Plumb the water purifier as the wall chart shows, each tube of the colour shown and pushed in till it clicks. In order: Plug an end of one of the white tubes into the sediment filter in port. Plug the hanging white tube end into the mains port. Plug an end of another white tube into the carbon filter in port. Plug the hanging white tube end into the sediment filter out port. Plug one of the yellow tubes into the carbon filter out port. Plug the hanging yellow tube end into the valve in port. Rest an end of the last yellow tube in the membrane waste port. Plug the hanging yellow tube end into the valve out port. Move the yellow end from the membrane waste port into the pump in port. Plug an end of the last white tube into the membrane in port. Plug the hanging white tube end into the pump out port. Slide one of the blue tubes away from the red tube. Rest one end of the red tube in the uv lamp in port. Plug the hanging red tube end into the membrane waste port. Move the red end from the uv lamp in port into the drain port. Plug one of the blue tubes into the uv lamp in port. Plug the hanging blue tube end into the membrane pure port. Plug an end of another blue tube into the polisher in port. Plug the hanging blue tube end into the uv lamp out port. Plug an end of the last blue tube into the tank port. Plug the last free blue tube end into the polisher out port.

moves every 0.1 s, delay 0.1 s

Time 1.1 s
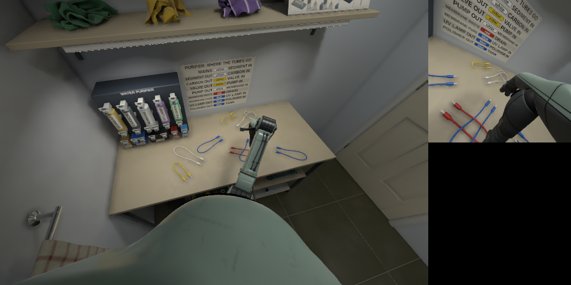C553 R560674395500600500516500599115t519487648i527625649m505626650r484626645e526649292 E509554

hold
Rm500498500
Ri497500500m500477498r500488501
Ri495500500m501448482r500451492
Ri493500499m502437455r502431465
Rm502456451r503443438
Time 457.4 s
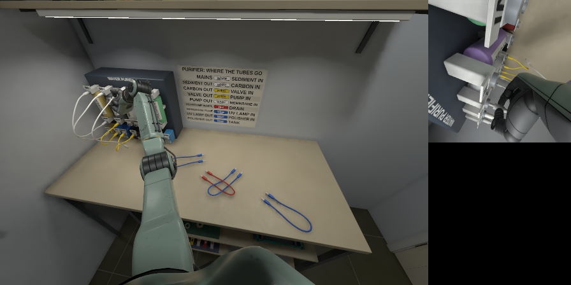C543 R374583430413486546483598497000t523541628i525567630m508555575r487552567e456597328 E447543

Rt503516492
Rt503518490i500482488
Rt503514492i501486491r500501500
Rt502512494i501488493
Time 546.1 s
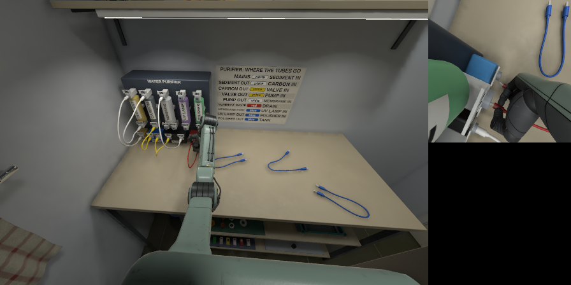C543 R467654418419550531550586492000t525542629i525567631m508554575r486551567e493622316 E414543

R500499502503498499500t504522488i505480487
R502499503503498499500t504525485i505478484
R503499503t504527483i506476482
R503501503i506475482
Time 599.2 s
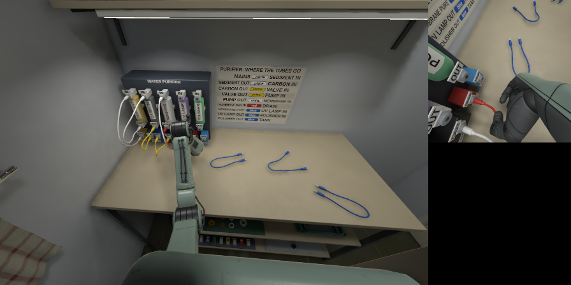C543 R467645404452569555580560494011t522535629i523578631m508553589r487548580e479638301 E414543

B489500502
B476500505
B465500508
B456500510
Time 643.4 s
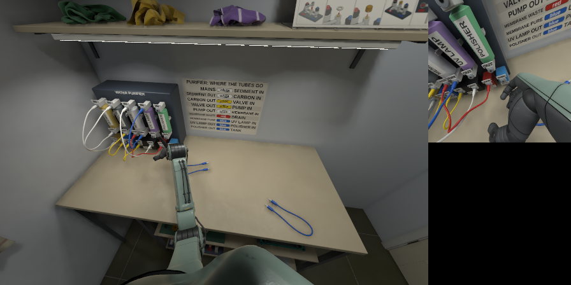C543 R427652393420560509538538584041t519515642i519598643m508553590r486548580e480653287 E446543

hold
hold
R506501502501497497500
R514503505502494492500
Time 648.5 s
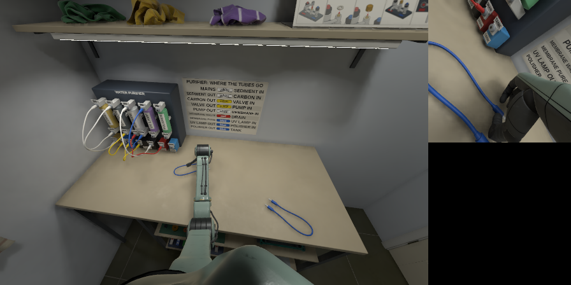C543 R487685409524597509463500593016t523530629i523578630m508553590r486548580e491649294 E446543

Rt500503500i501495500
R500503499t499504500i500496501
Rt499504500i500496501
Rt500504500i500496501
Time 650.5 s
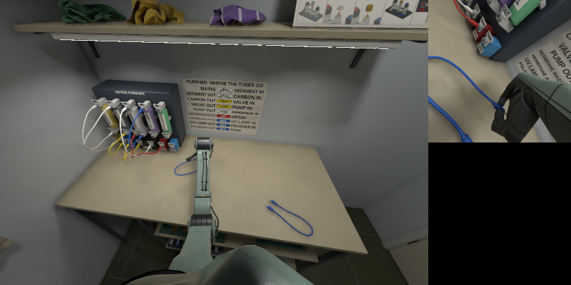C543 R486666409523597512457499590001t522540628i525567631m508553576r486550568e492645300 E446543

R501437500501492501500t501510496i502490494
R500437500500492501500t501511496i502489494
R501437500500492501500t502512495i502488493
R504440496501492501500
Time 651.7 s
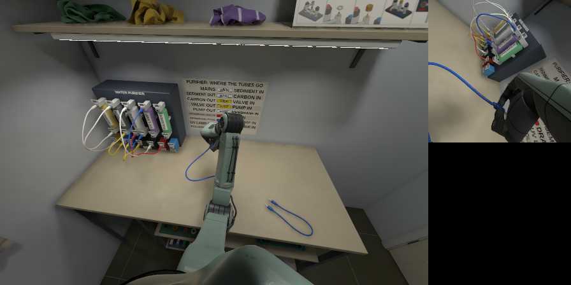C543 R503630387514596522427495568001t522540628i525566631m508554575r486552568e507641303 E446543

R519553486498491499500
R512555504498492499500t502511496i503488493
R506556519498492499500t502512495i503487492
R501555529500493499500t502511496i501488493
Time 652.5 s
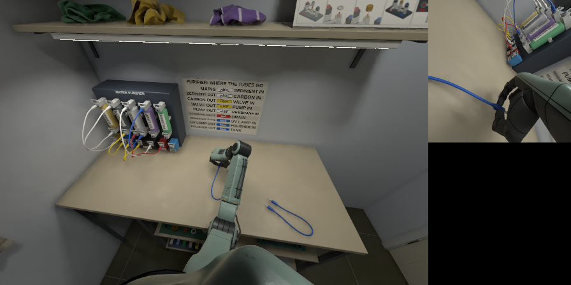C543 R511675394511597522413499549000t521541628i526566631m508554575r486552568e509648294 E446543

R498517521
R498508515
R499504509
Rt504511496i501488492
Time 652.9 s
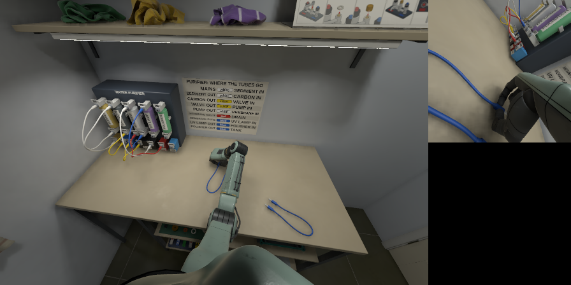C543 R510685403511597522411500546000t522541629i526566631m508554575r486552568e510643299 E446543

R500501501t503507497i500492494r500500499
Rt503508497i500491494
Rt503510496i501489493
Rt503512496
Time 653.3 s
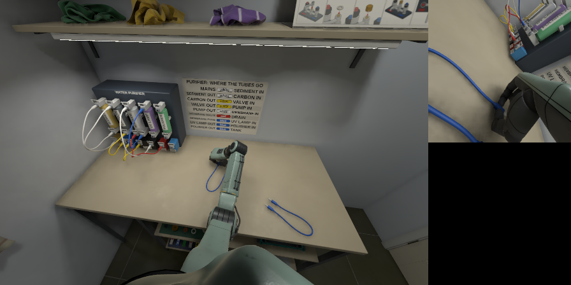C543 R510685404511597523411500546001t522540629i525566631m508554575r486552567e510643300 E446543

Rt502509497i502491495
Rt501503499i501497498
Rt500499500i500501500
hold
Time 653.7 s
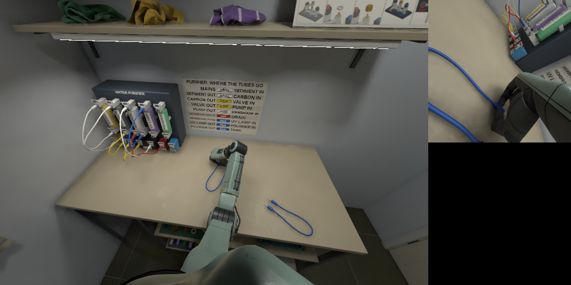C543 R510685404512597523411500546002t523540629i525566631m508554575r486552567e510643300 E446543

Rt500499500
Rt500499500i499501500
Rt500497500i499504500
Rt501493500i499510500m500499504r500498504
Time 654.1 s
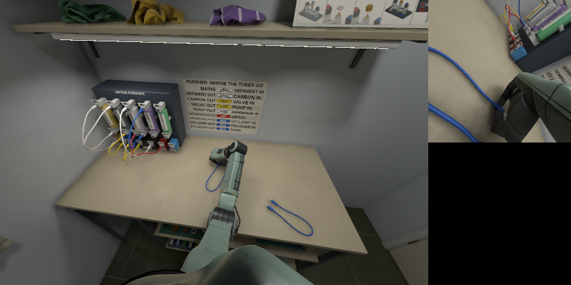C543 R510685404512597523411500547004t522538629i525568631m508554575r486552567e510643300 E446543

Ri498512500m500499507r500497507
Rt500498500i499511500m500500507r500497508
Rt499502500i499507500m499500507r500499507
Rt500503500m499499506r500500505
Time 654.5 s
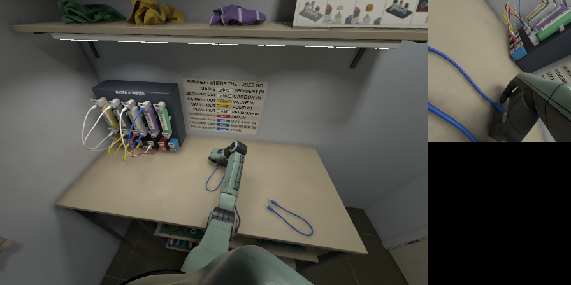C543 R510685404512597523412500547016t523531629i523580630m508553582r486549573e510643300 E446543

Ri500501500m500499505r500500504
Rt500502500i500499500m500499503
R500499501i500498500m500500502
R500493501i501497500
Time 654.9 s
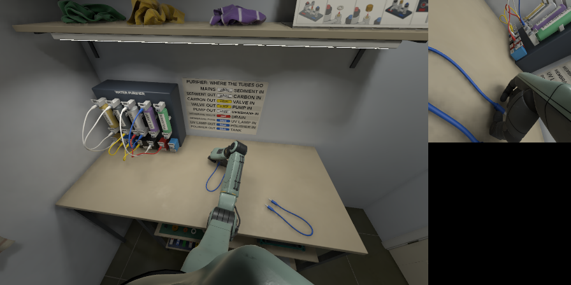C543 R510685404512597523412500547014t523534629i523583630m508552588r486548579e510643300 E446543

R500486500i501496501
R500479500500503501500
R499476500501507502500i500498500
R499481501501514504500
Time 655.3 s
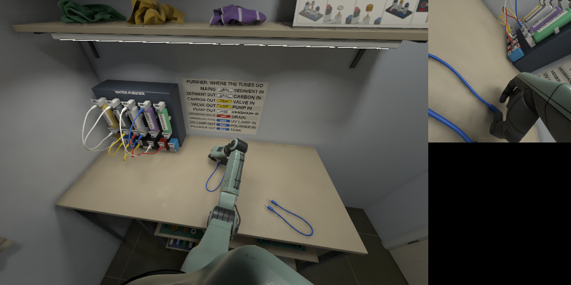C543 R510679404511597523412499548011t522535629i524578631m508553589r486548580e510642301 E446543

R499489501502521506500
R499494502503526507500
R498498502503528508500
R498499502503529508500
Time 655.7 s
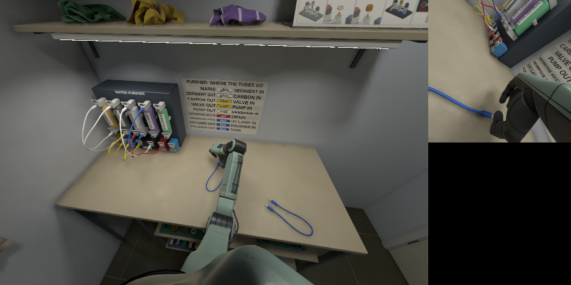C543 R510673405510597522431491572011t522535629i524578631m508553589r486548580e507647295 E446543

R498500501504529508500
R499500500504529508500
R499499500504529508500
R500499500504529509500
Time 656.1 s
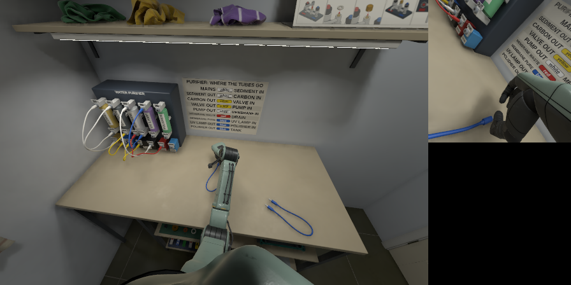C543 R509673406507597523471480593011t522535629i524578631m508553589r486548580e502653287 E446543

R499500499504529509500
R499500498504528508500
R499501498504528508500
R500501497504528508500
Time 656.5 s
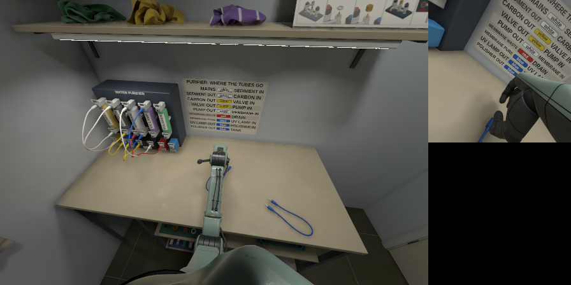C543 R509673405505596526516473595011t522535629i524578631m508553589r486548580e497656281 E446543

R500501497505528508500
R499501497505528508500
R499502496504528508500
R499502495505529508500
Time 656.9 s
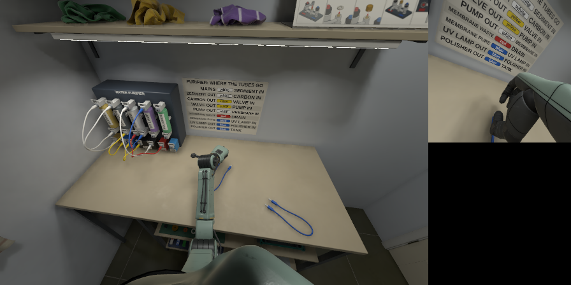C543 R509673404504595532562472573011t522535629i524578631m508553589r486548580e491657280 E446543

R498502495505529508500
R498502495505529508500
R498502494505529508500
R498502494505529508500
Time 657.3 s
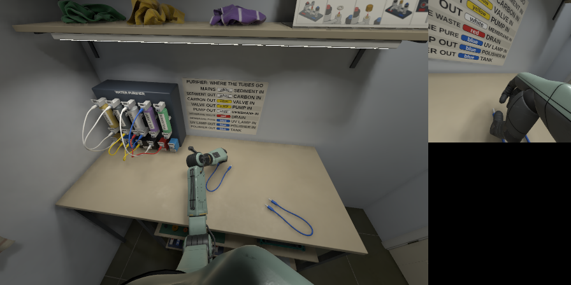C543 R509674402508592538590477536011t522535629i524578631m508553589r486548580e486655285 E446543

R497502493505529508500
R497502493505529508500
R497503493505529508500
R497502493505528508500
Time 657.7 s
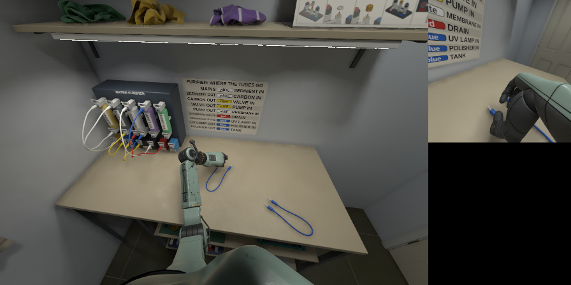C543 R508674400513590542599486498011t522535629i524578631m508553589r486548580e483651290 E446543

R497502493504527508500
R497501495503521506500
R498501497502514504500
R499501498501507502500
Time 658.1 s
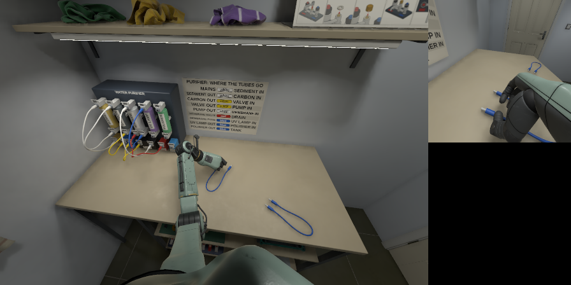C543 R507675397521588542591498460011t522535629i524578631m508553589r486548580e481645299 E446543

hold
hold
hold
hold
hold
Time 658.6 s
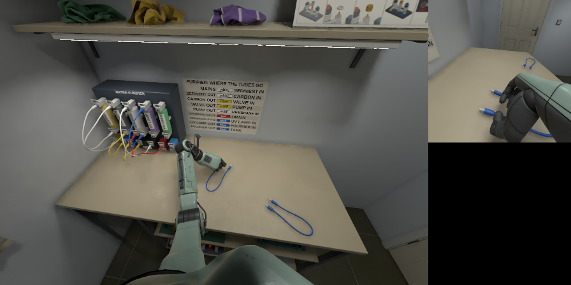C543 R507675396522588542589500454011t522535629i524578631m508553589r486548580e480644300 E446543

R502504503500499500500
R504509507500497500500
R507515510500495500500
R508518512500495500500
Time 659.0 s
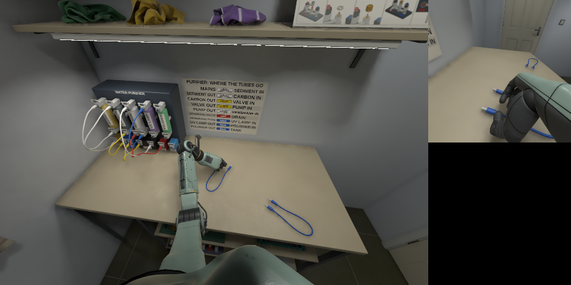C543 R508678399520588542590500457011t522535629i524578631m508553589r486548580e481644301 E446543

R506518508500496501500
R503514504
R501510501500499500500
R500506500
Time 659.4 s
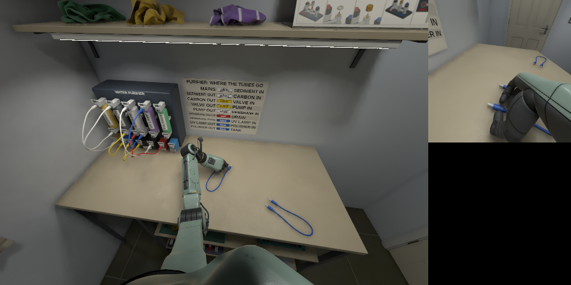C543 R510685402518589543592500461011t522535629i524578631m508553589r486548580e483644301 E446543

hold
Rt500499500
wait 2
Rt500502501i500497501
Rt499504501i500496501
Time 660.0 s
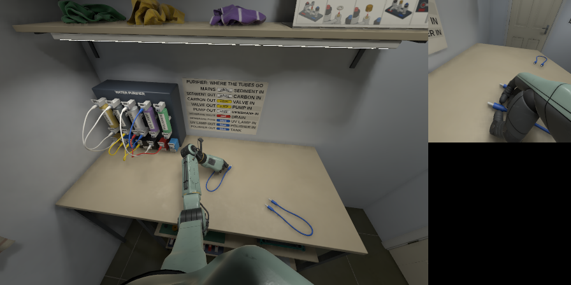C543 R510686402518588543592500461010t523536628i524577630m508553589r486548580e483644301 E446543

Ri500495500
Ri500495500
Rt500502500i501495500
Ri501495500
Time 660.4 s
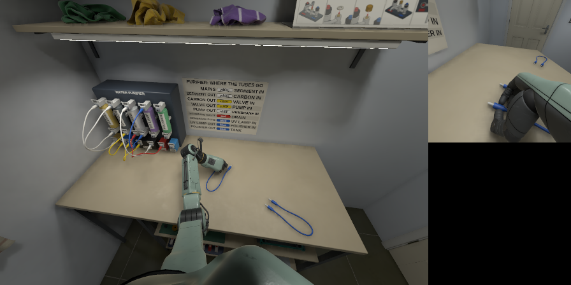C543 R510686402518588543592500461004t523539629i524572631m508552589r486548580e483644301 E446543

Rt500502500i501495500
Rt499501499i500498498
Rt500506497i501494496m500500497r500500497
Rt501511495i502490494m500500496r500500496
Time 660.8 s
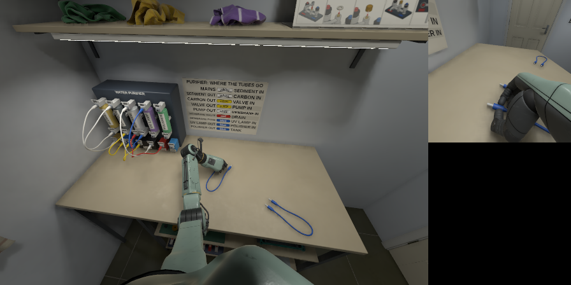C543 R510686402518588543592500461002t523540628i525569630m508553589r486548579e483644301 E446543

Rt501511495i502490494m500500496
Rt501513495i502489495m500500496r500500497
Rm500500496r500500497
Rm500500496r500500497
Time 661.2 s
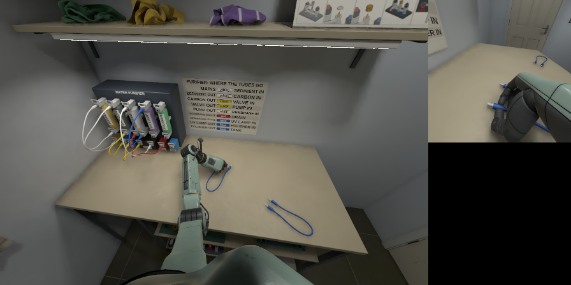C543 R510686402518588543592500461000t523541628i526567630m508553584r486549575e483644301 E446543

Rm500500496r500501497
Ri501488494m500500496r500501497
hold
Rm500501497r500501497
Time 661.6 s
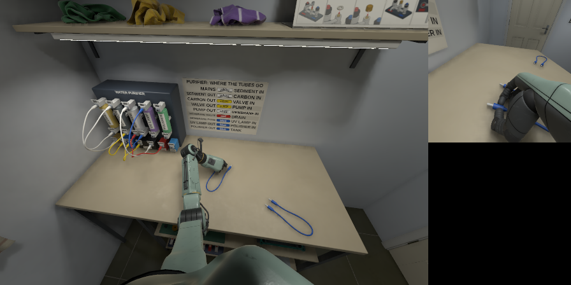C543 R510686402518588543592500461000t523541628i526567630m508553578r486549571e483644301 E446543

hold
hold
R500498500t502519490i503482489r500501500
R500493500t503526485i505476483r500501500
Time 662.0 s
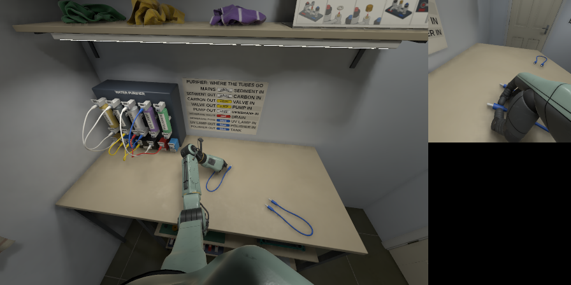C543 R510686402518589543592500461000t523541628i525567630m508554576r486550568e483644301 E446543

R498481503502500501500t504525485i505477484r500501499
R496468506503500503500t503523488i504479487m500501498r500501498
R493458510505501506500t503518491i504483490m500501497r500501497
R490451514508501509500t502514493i503486492r500501498
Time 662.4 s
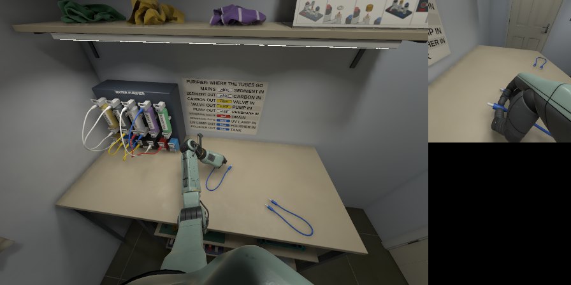C543 R509675404515588546592505461000t523542628i525567631m508554575r486552567e483643302 E446543

R488448516509500510500t502513493i503487493m501500500
R487446517509500510500m500500501r500500501
R486447517509500511500
R485447516510500512500
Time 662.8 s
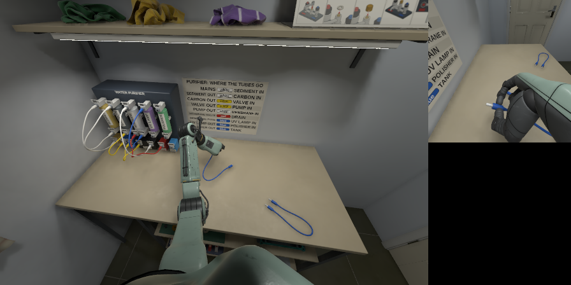C543 R502649412500581559589527463000t522542628i531566631m508555574r486552566e482635310 E446543

R484448516510499513500
R481450516510498513500
R477453517510497514500t504516492i497486491m500499501r500499501
R471457518510497516500t504515492
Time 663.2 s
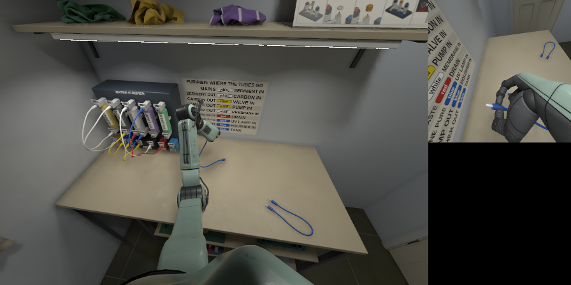C543 R494629419486570570583547470000t522542629i531566631m508555574r486552566e482629316 E446543

R464464517510495519500
R458473516509493521500t504518490i504484490
R453483510507492523500t504521489i504482488
R448490504506490524500t504523487i505479486
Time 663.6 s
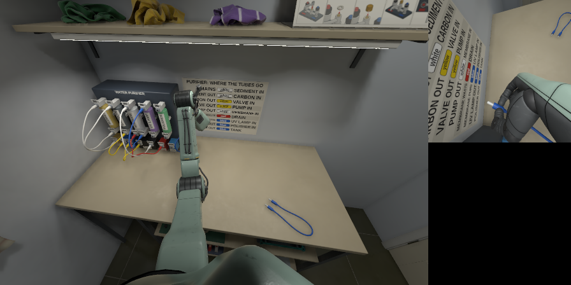C543 R476614427462553576567572484000t523542628i525567631m508554575r486551567e482621322 E446543

R446495495504488524500t504526485i505477484
R447497486501487524500t505528483i506475482
R449496478498487522500
R452493474497486520500i506474481
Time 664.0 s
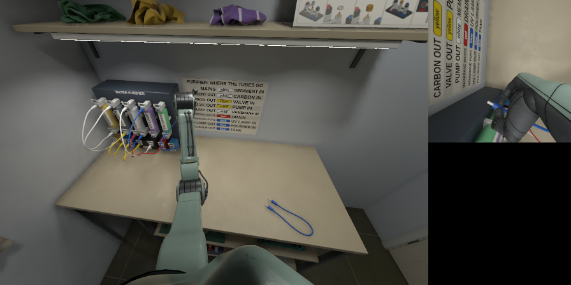C543 R449609422433529568536593496000t523543628i525567631m508554575r486551567e481624320 E446543

R453489473496486520500
R455486474495487519500
R461485482495488516500
R469487491496489513500
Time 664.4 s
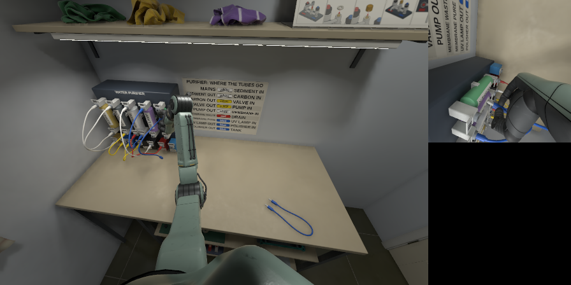C543 R429602411416512553510599494000t523543628i525567631m508554575r486551567e480625319 E446543

R481491499497493508500
R492496504498497504500
Rt504526483i506476482
R499501501t504522487i505479486m500501499r500501499
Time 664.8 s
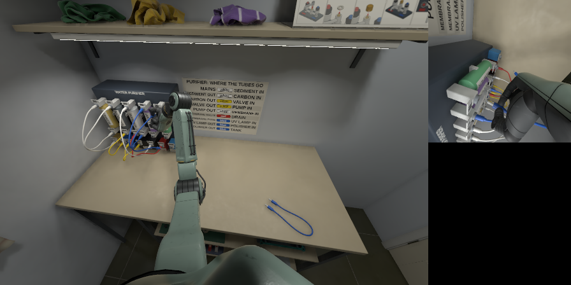C543 R423599411412506547503600492000t523543628i525567631m508554575r486551567e480623320 E446543

R500501500500499500500t503518490i504482489m500501498r500501498
R500500500t503514493i503486492r500501498
Rt503513494i503487493
R500500500m500500501r500500501
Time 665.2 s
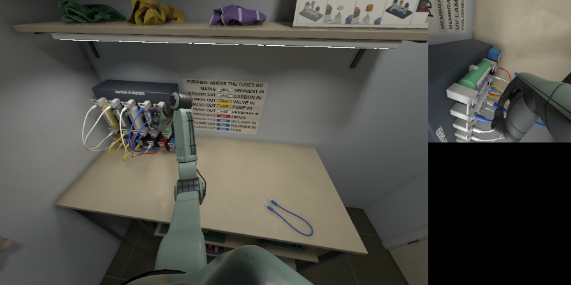C543 R423599411411506546503600492000t524542629i526567631m508555573r486552565e480623321 E446543

hold
Ri498486491
hold
hold
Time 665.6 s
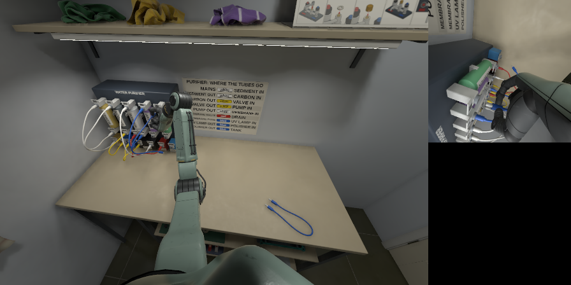C543 R423599411411506546503600492000t523541629i533565631m508555574r486552567e480623321 E446543

Rt504515492i494488492m500499501
hold
hold
Rt506515492r500499501
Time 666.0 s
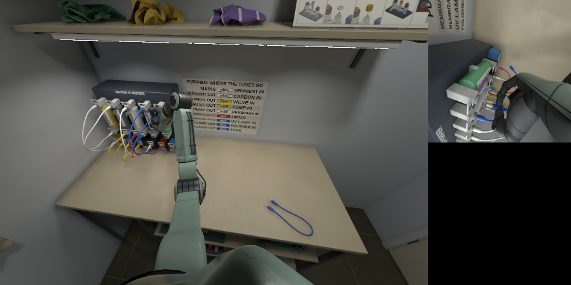C543 R423599411412506546503600492000t522542629i529566631m508554575r486552567e480623321 E446543

hold
hold
hold
hold
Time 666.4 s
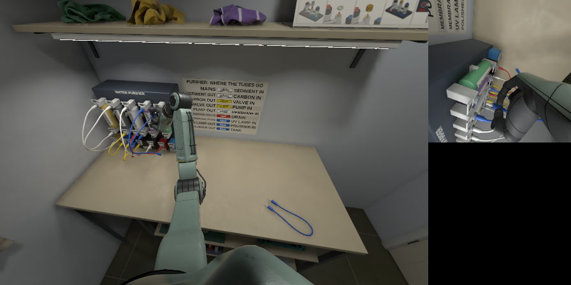C543 R423599411412506546503600492000t523541629i529566631m508554575r486552567e480623321 E446543

hold
hold
hold
hold
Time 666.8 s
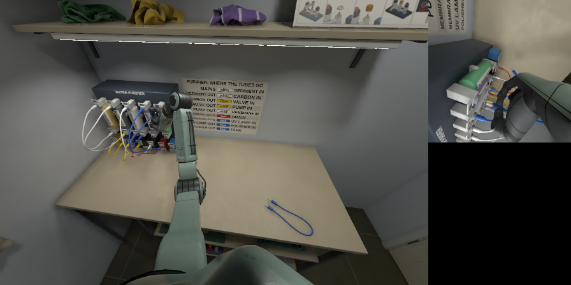C543 R423599411412506546503600492000t524541629i529566631m508554575r486552567e480623321 E446543

hold
hold
Rt505515492
hold
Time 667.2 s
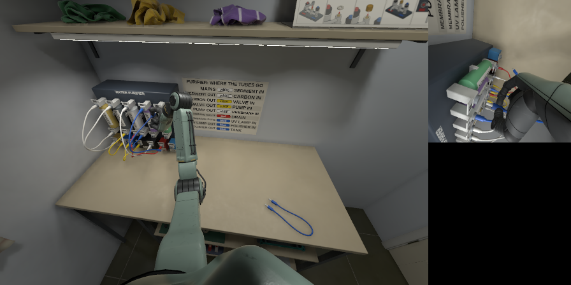C543 R423599411412506546503600492000t524541629i529566631m508554575r486552567e480623321 E446543

hold
hold
R501500504498497500500
R502500509496493500500
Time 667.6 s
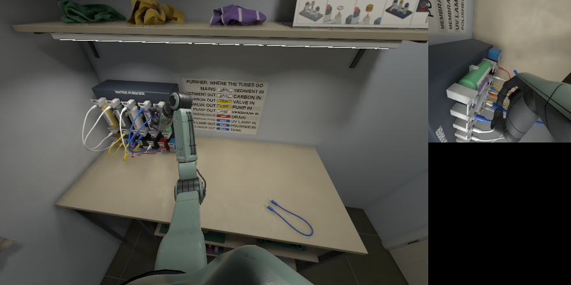C543 R423600412411507544503600491000t524541629i529566631m508554575r486552567e480621322 E446543

R503500512496493500500
R503500511498496500500
R501500508499498500500
R500500504
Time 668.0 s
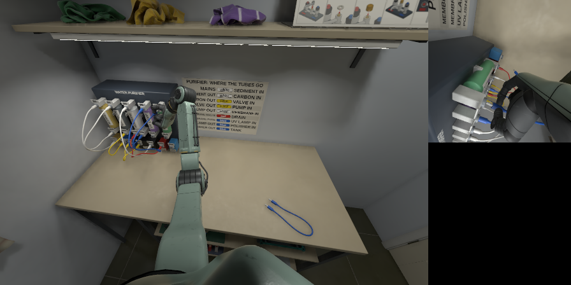C543 R424600416408508537504599487000t524541629i529566631m508554575r486552567e481616325 E446543

R501500503t505517491i499486491
Rt505519489i499483489
Rt505519489i501484490
Ri503485491
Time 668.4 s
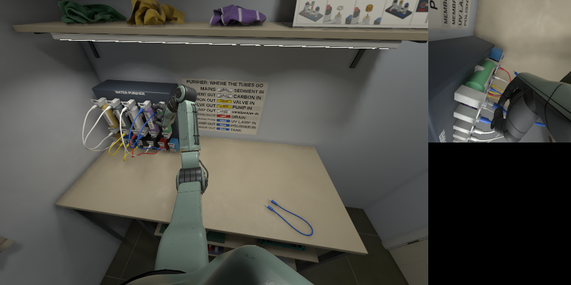C543 R424599417408508537504599487000t524542629i525566631m508554575r486552567e482614326 E446543

Rt505522487i503483489
Rt506526484i505479485
Rt506528482i505476483
Rt506529481
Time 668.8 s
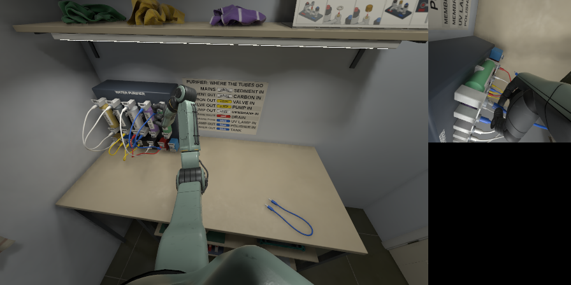C543 R424599417408508537504599487000t524542629i525566631m508554575r486552567e482614327 E446543

hold
hold
hold
hold
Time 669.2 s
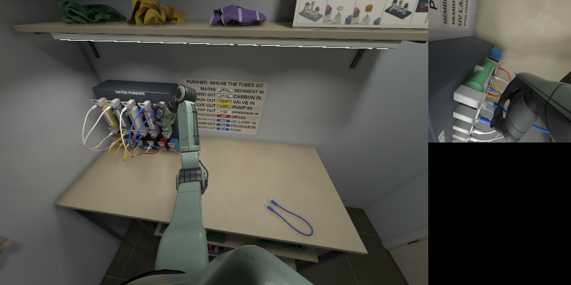C543 R424600417408508537504599487000t525543628i525567631m508554575r486552567e482615326 E446543

hold
hold
hold
hold
